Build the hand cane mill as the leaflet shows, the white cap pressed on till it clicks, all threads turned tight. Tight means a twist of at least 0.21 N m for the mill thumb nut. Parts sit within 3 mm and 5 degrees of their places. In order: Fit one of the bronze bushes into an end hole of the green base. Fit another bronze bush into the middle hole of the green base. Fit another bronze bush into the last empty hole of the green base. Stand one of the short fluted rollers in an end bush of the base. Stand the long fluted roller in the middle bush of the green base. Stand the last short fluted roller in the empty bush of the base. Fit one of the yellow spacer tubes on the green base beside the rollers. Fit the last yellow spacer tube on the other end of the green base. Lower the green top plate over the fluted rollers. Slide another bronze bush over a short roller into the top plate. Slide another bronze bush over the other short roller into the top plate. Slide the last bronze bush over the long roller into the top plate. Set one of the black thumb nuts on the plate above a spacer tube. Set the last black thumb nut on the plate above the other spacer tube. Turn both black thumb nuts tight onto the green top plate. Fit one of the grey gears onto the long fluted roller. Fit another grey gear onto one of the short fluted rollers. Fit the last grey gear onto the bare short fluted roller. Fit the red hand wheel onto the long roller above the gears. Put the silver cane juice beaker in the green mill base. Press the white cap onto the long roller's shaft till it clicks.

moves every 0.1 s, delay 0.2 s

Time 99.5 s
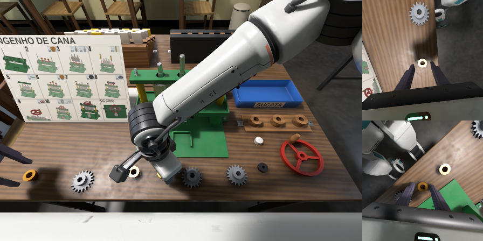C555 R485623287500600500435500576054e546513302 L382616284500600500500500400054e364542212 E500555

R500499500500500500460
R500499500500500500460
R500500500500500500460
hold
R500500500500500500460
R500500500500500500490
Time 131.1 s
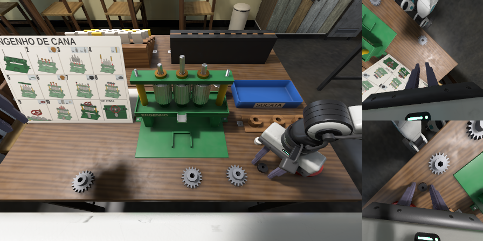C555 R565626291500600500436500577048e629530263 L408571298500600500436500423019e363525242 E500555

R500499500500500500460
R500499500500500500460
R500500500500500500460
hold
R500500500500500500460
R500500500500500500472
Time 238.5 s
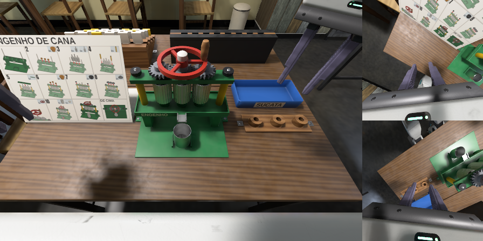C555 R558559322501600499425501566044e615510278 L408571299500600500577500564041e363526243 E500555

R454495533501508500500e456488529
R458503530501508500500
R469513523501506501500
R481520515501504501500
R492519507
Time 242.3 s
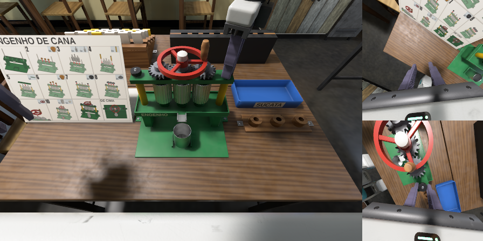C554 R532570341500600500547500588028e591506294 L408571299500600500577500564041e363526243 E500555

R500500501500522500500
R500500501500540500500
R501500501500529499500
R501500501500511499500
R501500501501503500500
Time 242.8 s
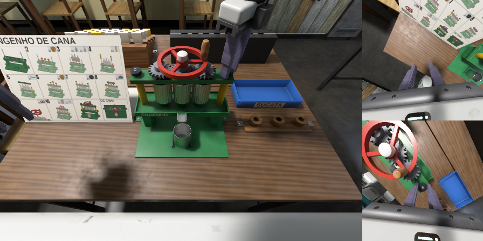C554 R532570341500600500575500566029e590505294 L408571299500600500577500564041e363526243 E500555

hold
hold
R501500501500501500510
hold
hold
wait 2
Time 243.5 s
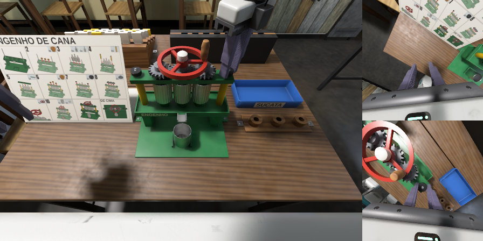C555 R532570341500600500577500564028e591505294 L408571299500600500577500564041e364526243 E500555

hold
hold
hold
R500492499e498493498
R500482499500500500539
R504472496
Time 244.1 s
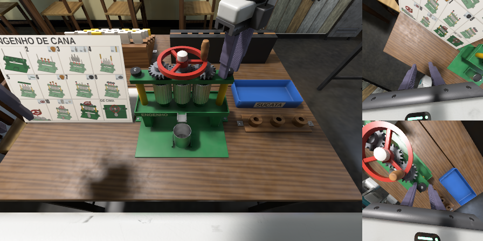C555 R532568341500600500578500563038e590504293 L408571299500600500577500564041e363526243 E500555

R511470492
R526477482
R539487472
R547499466
R549508465
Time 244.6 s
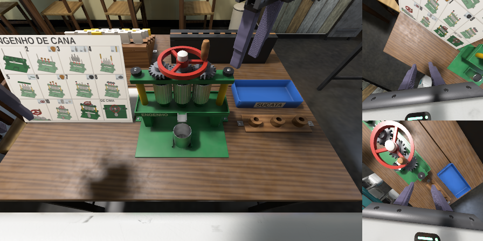C555 R543556333500600501578500563077e601500285 L408571299500600500577500564041e364526243 E500555

R550514465e544515462
R550518465e541518459
R549519464
R548520465
R546519467499499499500
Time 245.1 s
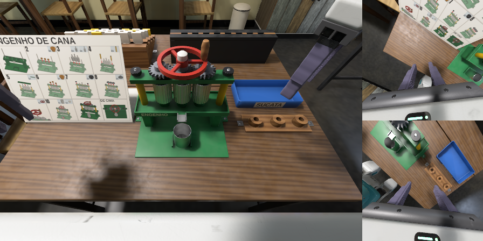C555 R570563314499600501578500563077e625510263 L408571299501600500577500564041e363526243 E500555

R543517469
R532512477
R520506485
R510502493
hold
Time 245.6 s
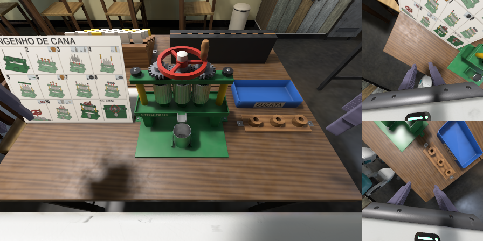C554 R590571299500600501577500564077e636524243 L408571299500600500577500564041e363526243 E500555

hold
hold
hold
hold
hold
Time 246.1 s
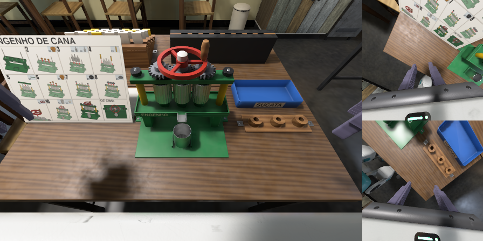C555 R591571299500600500577500564077e636524242 L408571299500600500577500564041e363526243 E500555

hold
hold
hold
hold
hold
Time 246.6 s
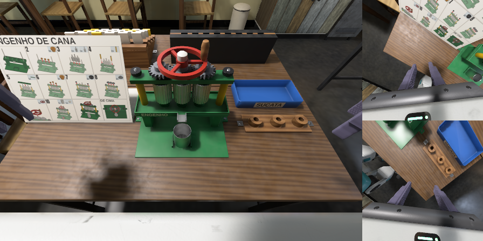C555 R591571299500600500577500564077e636524242 L408571299500600500577500564041e363526243 E500555

done
